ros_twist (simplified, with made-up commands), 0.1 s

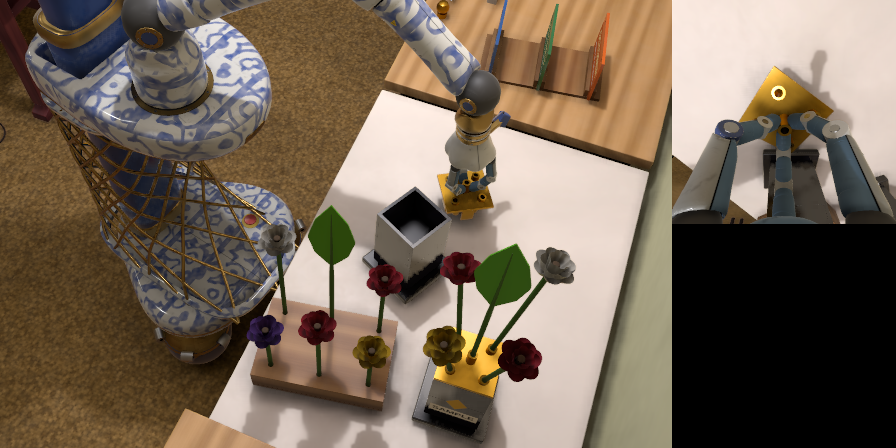R 624 189 82, 6 2 -100, 75 -66 3, 9, tips 0 -13 145, 12 7 145, -10 5 145. Base. Camera 901 -631 1239, -31 44 -84, 82 58 0

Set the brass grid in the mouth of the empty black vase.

twist: {linear: {x: 0.009, y: -0.024, z: 0.198}, angular: {x: 0.00, y: -0.01, z: -0.42}}
gripper: {position: 0.000}
thumb: {thumb_x: 0.000, thumb_y: 0.000, thumb_z: 0.000}
index: {index_x: 0.000, index_y: 0.000, index_z: 0.000}
middle: {middle_x: 0.000, middle_y: 0.000, middle_z: 0.000}
cmd_vel: {linear: {x: 0.000, y: 0.000}, angular: {z: 0.00}}
